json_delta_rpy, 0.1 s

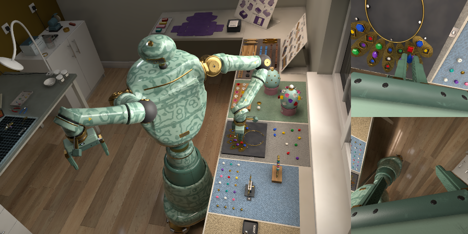R 362 -448 585, 0 0 -100, 0 -100 0, 110. L 194 317 69, 0 0 -100, 78 -63 0, 13. Base. Camera 1184 -343 1397, -70 21 -68, 43 89 -16

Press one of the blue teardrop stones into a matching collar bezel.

{"left": {"position": {"x": -11.8, "y": -10.6, "z": -1.9}, "rotation": {"roll": 0.1, "pitch": -0.3, "yaw": -0.8}, "grip": 0.00}}
